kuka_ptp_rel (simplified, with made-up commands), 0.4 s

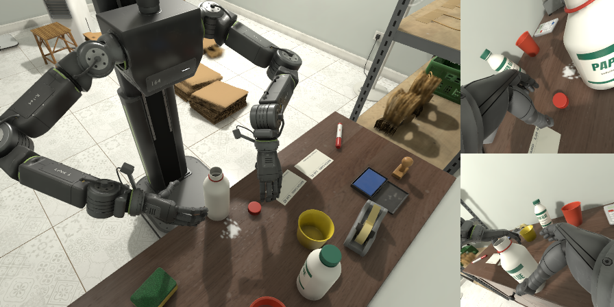R joints 27 72 -41 107 -45 24 -173, 503 -215 949, -1 93 -37, 100 1 0, 81, tips 13 -19 99, 18 97 99, 3 98 101, -10 98 97, -24 96 80. L joints 72 21 -77 88 54 -62 32, 578 -28 893, 0 0 -100, -80 59 0, 65, tips 12 0 105, 17 -78 106, 3 -78 105, -10 -79 102, -23 -80 90. Torso joints 682. Camera 862 -411 1536, -50 46 -73, 67 74 1

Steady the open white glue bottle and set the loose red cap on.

R: PTP_REL {A1 1.20, A2 -4.29, A3 -1.30, A4 -0.34, A5 -9.13, A6 -0.79, A7 6.42}
R: SET_thumb({thumb_x 0.1, thumb_y 2.9, thumb_z 1.5})
R: SET_index({index_x 0.1, index_y -1.7, index_z 0.8})
R: SET_middle({middle_x 0.0, middle_y -2.0, middle_z 0.9})
R: SET_ring({ring_x 0.1, ring_y -2.9, ring_z 1.2})
R: SET_little({little_x 0.0, little_y -2.2, little_z 1.1})
L: PTP_REL {A1 -1.90, A2 -1.59, A3 -1.23, A4 -1.63, A5 -2.42, A6 1.83, A7 0.96}
L: GRIP(59.8)
L: SET_thumb({thumb_x -0.1, thumb_y -2.7, thumb_z 0.0})
L: SET_index({index_x 0.1, index_y 1.5, index_z 0.0})
L: SET_middle({middle_x 0.3, middle_y 1.2, middle_z 0.0})
L: SET_ring({ring_x 0.0, ring_y 1.6, ring_z 0.0})
L: SET_little({little_x 0.1, little_y 1.4, little_z -0.2})
